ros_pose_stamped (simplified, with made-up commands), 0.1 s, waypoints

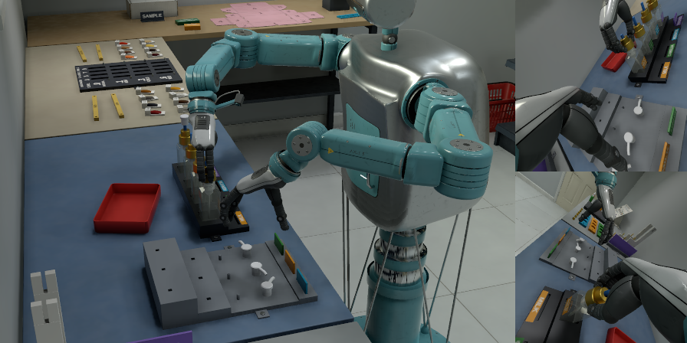R 554 54 145, -1 3 -100, 34 94 2, 27, tips 15 25 124, 24 67 125, 6 66 125. L 509 289 137, 0 0 -100, -86 50 0, 96, tips 15 12 123, 24 -106 124, 6 -106 126. Base. Camera 861 1461 839, -26 -86 -43, -96 29 0
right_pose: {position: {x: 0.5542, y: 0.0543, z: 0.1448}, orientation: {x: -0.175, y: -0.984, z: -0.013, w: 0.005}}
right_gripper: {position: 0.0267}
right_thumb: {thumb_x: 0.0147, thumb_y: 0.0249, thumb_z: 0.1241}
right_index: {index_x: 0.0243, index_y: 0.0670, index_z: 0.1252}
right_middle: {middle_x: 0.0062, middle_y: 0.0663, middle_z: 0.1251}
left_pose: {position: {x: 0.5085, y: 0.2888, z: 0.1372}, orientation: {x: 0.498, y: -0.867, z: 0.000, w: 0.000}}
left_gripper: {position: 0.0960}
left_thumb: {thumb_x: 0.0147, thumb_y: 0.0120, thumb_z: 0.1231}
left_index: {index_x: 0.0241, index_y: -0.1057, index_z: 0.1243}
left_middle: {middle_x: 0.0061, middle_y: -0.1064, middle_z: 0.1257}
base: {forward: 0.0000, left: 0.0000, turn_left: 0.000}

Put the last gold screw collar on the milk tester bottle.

right_pose: {position: {x: 0.5536, y: 0.0536, z: 0.1381}, orientation: {x: -0.174, y: -0.985, z: -0.007, w: 0.007}}
right_gripper: {position: 0.0117}
right_thumb: {thumb_x: 0.0178, thumb_y: 0.0550, thumb_z: 0.1132}
right_index: {index_x: 0.0218, index_y: 0.0512, index_z: 0.1204}
right_middle: {middle_x: 0.0054, middle_y: 0.0525, middle_z: 0.1200}
left_pose: {position: {x: 0.5091, y: 0.2886, z: 0.1373}, orientation: {x: 0.498, y: -0.867, z: 0.000, w: 0.000}}
left_gripper: {position: 0.0957}
left_thumb: {thumb_x: 0.0148, thumb_y: 0.0114, thumb_z: 0.1233}
left_index: {index_x: 0.0242, index_y: -0.1061, index_z: 0.1247}
left_middle: {middle_x: 0.0062, middle_y: -0.1067, middle_z: 0.1256}
base: {forward: 0.0009, left: 0.0009, turn_left: -0.001}
